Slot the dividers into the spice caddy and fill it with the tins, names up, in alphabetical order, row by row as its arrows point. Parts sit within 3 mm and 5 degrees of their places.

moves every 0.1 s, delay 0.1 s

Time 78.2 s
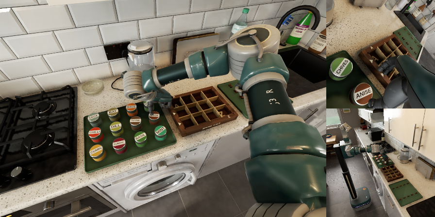C549 R494623360500600500577500563066t515506625i524587626m506587625r490540566l479540559e550543329 E480549

hold
hold
hold
R499499498
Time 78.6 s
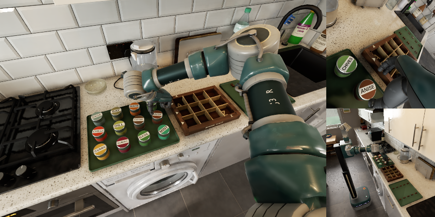C549 R494623360500600500577500563066t515506625i524587626m506587625r490540566l479540559e549543329 E480549

hold
hold
hold
hold
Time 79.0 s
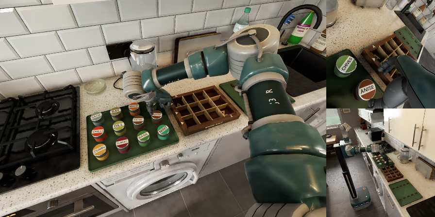C549 R493623360500600500577500563066t515506625i524587626m506587625r490540566l479540559e549543329 E480549

R497505498
R494511497
R492519496500501500500
R493524496t500502500i500498500m500497500
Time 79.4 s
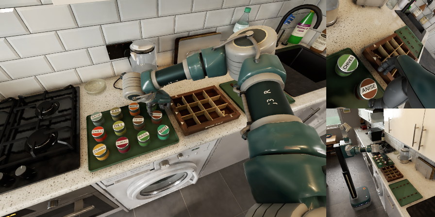C549 R492625360500600500577500563066t515506625i524587626m506587625r490540566l479540559e547544329 E480549

R496522497500501500500t500504500i500495500m500495500
R499516498t500504500m500495500
R499508498t500504500i500495500m500495500
Rt500504500i500495500m500495500
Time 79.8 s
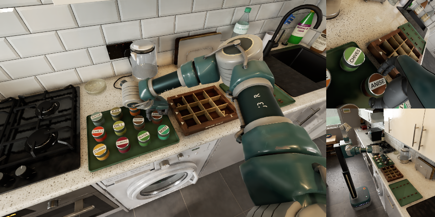C549 R491634359500600500578500562058t515510625i524583626m506582625r490540566l479540559e544550330 E480549

R499499499t500504500i500495500m500495500
Rt500504500i500495500m500495500
Rt500504500i500495500m500495500
Rt500499500i500499500m500495500
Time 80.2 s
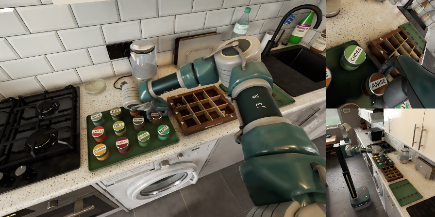C549 R491634359500600500578500562049t515514625i524578626m506577625r490540566l479540559e544550330 E480549

Rt500506499i500498499m500498499r500500499
Rt501514498i499495499m500496498r500500497l500500498
Rt501519497i499492499m500494498
Rr500500497l500500497
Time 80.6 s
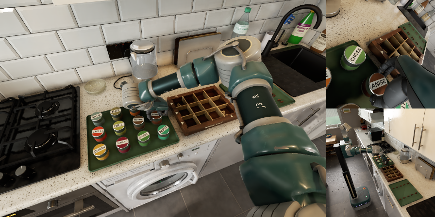C549 R491634359500600500578500562046t515515624i524577625m506576625r490540564l479540558e544550330 E480549

Rt501518497i499489498m500491498r500500497
Rr500500497l501501498
Rr500500497l501501498
hold
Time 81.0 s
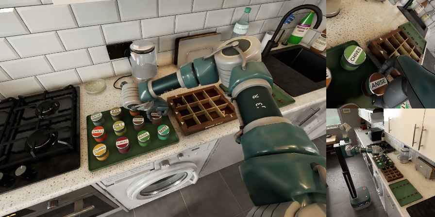C549 R491634359500600500578500562045t515516624i524576625m506575625r490540560l479540555e544550330 E480549

R500495499i499490499r500500497l500500498
R500489499
R499479499r500501498l500500498
R499470498
R502467501500498500500
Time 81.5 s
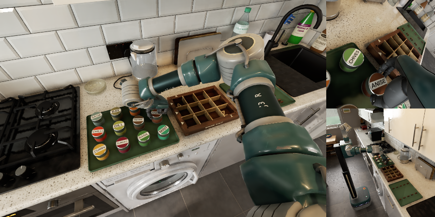C549 R491630359500600500578500562045t515516624i524576626m506575625r491540558l479541552e545548329 E480549

R508471507500495500500r499501499l500501499
R518479515500491500500
R528486524500486500500
R535493530500482500500r500502499
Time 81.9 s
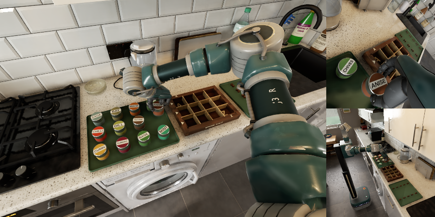C549 R494619362500600500574500567045t515516624i524576626m506575625r490542557l478541551e552541328 E480549

R537497532500480500500
R535499531500481500500
R533500529501483500500
R526501523501487500500e525501489
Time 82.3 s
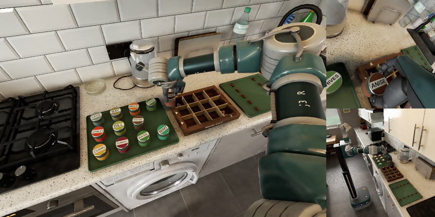C549 R508617375500600499554501584045t515516624i524576626m506575625r490543556l478542551e567541323 E480549

R519503516501492500500
R509502508
R503501502
hold
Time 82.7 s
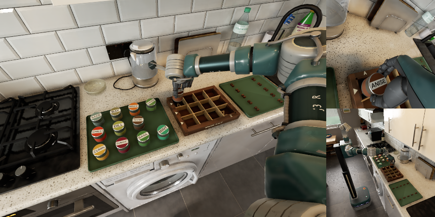C549 R517619383500600500543500590045t515516624i524576626m506575625r490543556l478542551e574541320 E480549

hold
R503499500
R506499502
R507499503500501500500
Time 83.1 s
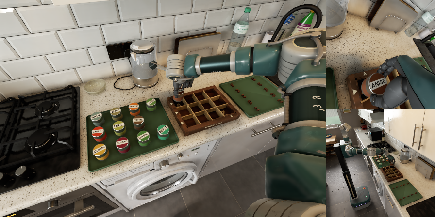C549 R518619384500600500543500590045t515516624i524576626m506575625r490543556l478542551e575542319 E480549

R506499502
hold
R501499499
hold
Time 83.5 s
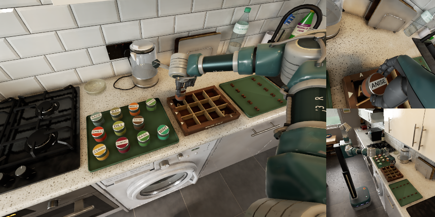C549 R520619385500600500544500590045t515516624i524576626m506575625r490543556l478542551e576542319 E480549

hold
R500507499501501501500
R500515499501501502500
R500524498500501502500
R499526498500501502500
